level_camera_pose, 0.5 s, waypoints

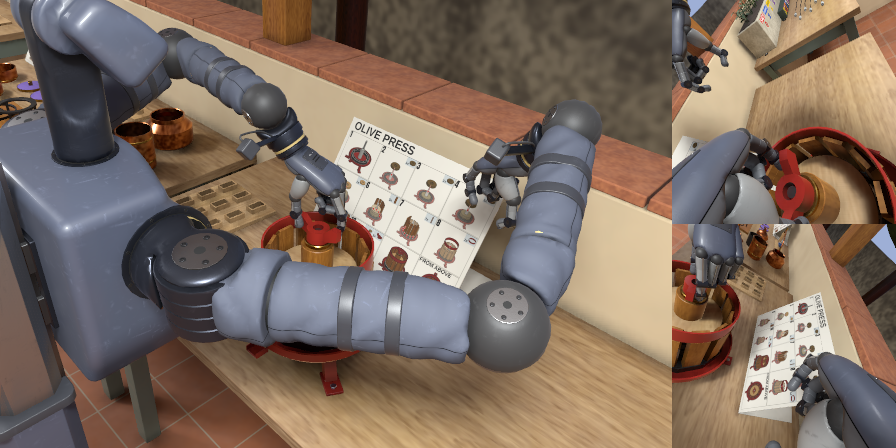R 264 511 804, 0 100 0, -42 0 91, 37, tips 15 11 113, 15 83 113, 6 44 74, -10 40 66, -21 39 60. L -4 576 852, 0 100 1, -94 0 33, 36, tips 16 -12 124, 15 -82 126, 6 -44 75, -10 -40 66, -21 -39 60. Base. Camera 833, 2 56 83, 100 -4 0
R566628451500600500458500591037t500500500i500500500m500500500r500500500l500500500 L499644463500600501406500533036t500500500i500500500m500500500r500500500l500500500 B500500500

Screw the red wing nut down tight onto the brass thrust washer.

R566628451500600500458500591038t499500500i500499499m500500499 L499644463500600500451499587036t498501500i500499500 B500500501
